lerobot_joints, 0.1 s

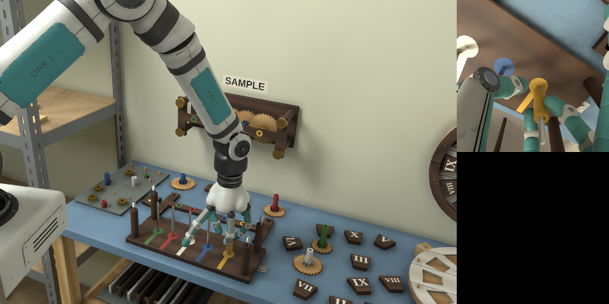R joints 47 42 106 0 32 79, 408 -378 67, 0 0 -100, -60 -80 0, 28, tips 0 -22 145, 101 -33 138, 14 16 145, -15 17 145, -102 -33 138. Torso joints 778. Base. Camera -422 -462 688, 90 10 -43, 14 -99 6
{"j1.pos": 47.3, "j2.pos": 42.0, "j3.pos": 105.9, "j4.pos": -0.2, "j5.pos": 32.2, "j6.pos": 79.5, "grip.pos": 18, "thumb_x.pos": 0.0, "thumb_y.pos": -21.8, "thumb_z.pos": 145.1, "index_x.pos": 101.1, "index_y.pos": -33.1, "index_z.pos": 138.0, "middle_x.pos": 14.0, "middle_y.pos": 16.4, "middle_z.pos": 145.5, "ring_x.pos": -14.7, "ring_y.pos": 17.5, "ring_z.pos": 145.5, "little_x.pos": -101.6, "little_y.pos": -32.9, "little_z.pos": 137.9, "t1.pos": 777.9, "forward.pos": 0.0, "left.pos": 0.0, "turn_left.pos": 0.0}

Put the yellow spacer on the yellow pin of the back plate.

{"j1.pos": 47.3, "j2.pos": 42.4, "j3.pos": 105.9, "j4.pos": -0.3, "j5.pos": 31.8, "j6.pos": 79.5, "grip.pos": 26, "thumb_x.pos": 0.0, "thumb_y.pos": -29.9, "thumb_z.pos": 146.1, "index_x.pos": 108.1, "index_y.pos": -35.1, "index_z.pos": 133.0, "middle_x.pos": 17.0, "middle_y.pos": 24.4, "middle_z.pos": 146.5, "ring_x.pos": -17.7, "ring_y.pos": 24.5, "ring_z.pos": 146.5, "little_x.pos": -108.6, "little_y.pos": -35.9, "little_z.pos": 132.9, "t1.pos": 777.9, "forward.pos": 0.0, "left.pos": 0.2, "turn_left.pos": 0.0}
